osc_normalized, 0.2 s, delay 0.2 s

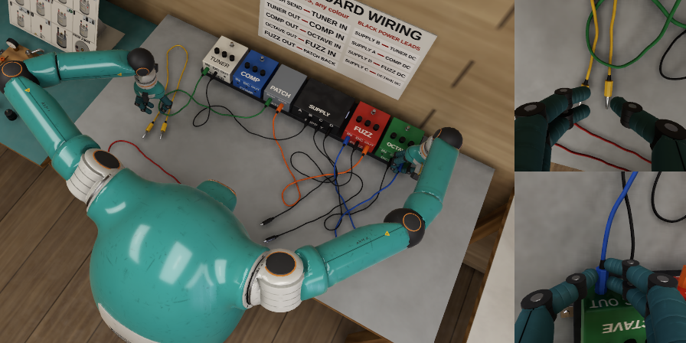R 592 -404 878, -1 20 -98, -13 97 19, 6, tips 0 -11 144, 12 12 146, -12 13 146. L 360 357 919, 0 1 -100, 33 -94 -1, 21, tips 0 20 145, 12 -19 146, -12 -19 147. Base. Camera -135 -241 2087, 37 17 -91, 50 -87 4

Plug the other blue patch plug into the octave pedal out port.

[-0.014, 0.004, 0.002, 0.000, 0.000, 0.000, 1.00, 0.000, 0.000, 0.000, 0.000, 0.000, 0.000, 0.000, 0.000, 0.000, 0.000, 0.000, 0.000, 0.000, 0.000, 0.000, 0.65, 0.000, 0.000, 0.000, 0.000, 0.000, 0.000, 0.000, 0.000, 0.000, 0.000, 0.000, 0.000]
